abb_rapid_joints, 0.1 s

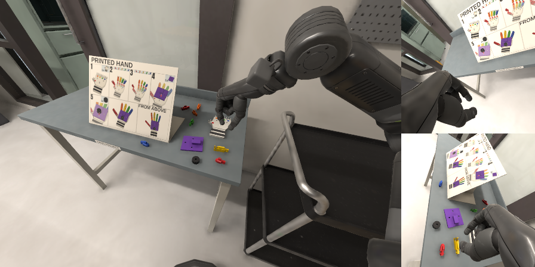R joints 121 57 -74 120 94 -83 38, 441 -169 198, 0 0 -100, 87 48 0, 5, tips 15 32 124, 16 61 125, 6 44 75, -10 40 66, -21 39 60. L joints 115 72 -62 100 85 -98 26, 479 400 243, 0 0 -100, -100 0 0, 5, tips 15 -32 125, 15 -61 125, 6 -44 74, -10 -40 66, -21 -40 60. Torso joints 173. Base. Head -14 32. Camera 173 -21 420, 72 -20 -66, -23 -97 4
T_ROB_R: MoveAbsJ [120.6,57.2,-74.3,120.1,94.2,-82.5,37.8], vmax, fine, tool0;
T_ROB_R: g_MoveTo 5.4;
T_ROB_R: Set_thumb [14.6,31.7,124.5];
T_ROB_R: Set_index [15.6,60.7,125.4];
T_ROB_R: Set_middle [6.2,43.6,74.7];
T_ROB_R: Set_ring [-9.9,40.4,65.8];
T_ROB_R: Set_little [-21.4,39.2,59.6];
T_ROB_L: MoveAbsJ [115.2,72.0,-62.1,100.1,84.6,-97.8,26.2], vmax, fine, tool0;
T_ROB_L: g_MoveTo 5.0;
T_ROB_L: Set_thumb [14.8,-32.3,124.6];
T_ROB_L: Set_index [15.5,-60.9,125.2];
T_ROB_L: Set_middle [6.2,-43.7,74.4];
T_ROB_L: Set_ring [-9.9,-40.3,66.1];
T_ROB_L: Set_little [-21.5,-39.5,59.9];
Set_torso [172.6];
Set_base [0.0,0.0,0.0];
Set_head [-13.8,31.6];

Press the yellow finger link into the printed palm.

T_ROB_R: MoveAbsJ [120.6,57.2,-74.3,120.2,94.2,-82.6,37.9], vmax, fine, tool0;
T_ROB_R: Set_thumb [14.3,31.5,124.2];
T_ROB_R: Set_index [15.1,61.5,125.0];
T_ROB_R: Set_middle [6.1,43.5,74.7];
T_ROB_R: Set_ring [-9.9,40.5,65.7];
T_ROB_R: Set_little [-21.2,39.2,59.7];
T_ROB_L: MoveAbsJ [115.2,72.1,-62.1,100.2,84.7,-97.8,26.2], vmax, fine, tool0;
T_ROB_L: g_MoveTo 5.6;
T_ROB_L: Set_thumb [15.6,-32.5,125.0];
T_ROB_L: Set_index [15.2,-61.5,125.3];
T_ROB_L: Set_middle [6.2,-43.3,74.0];
T_ROB_L: Set_ring [-9.9,-40.3,66.2];
T_ROB_L: Set_little [-21.2,-39.5,60.0];
Set_base [34.3,-4.6,2.1];
